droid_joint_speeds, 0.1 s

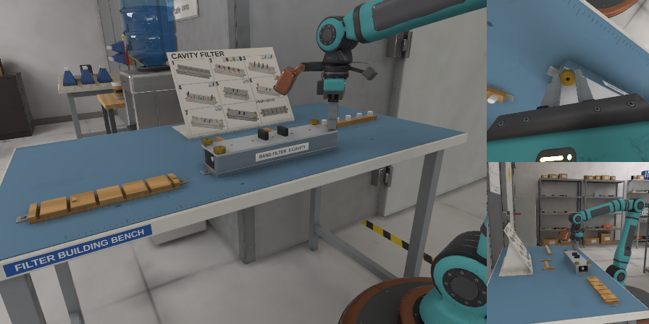R joints -31 -20 124 0 75 -31, 390 197 76, 0 0 -100, -88 47 0, 25. Camera -412 554 295, 93 -13 -36, -15 -99 -4

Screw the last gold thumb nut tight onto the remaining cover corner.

[0.00, 0.00, 0.00, 0.00, 0.00, 1.96, 1.00]
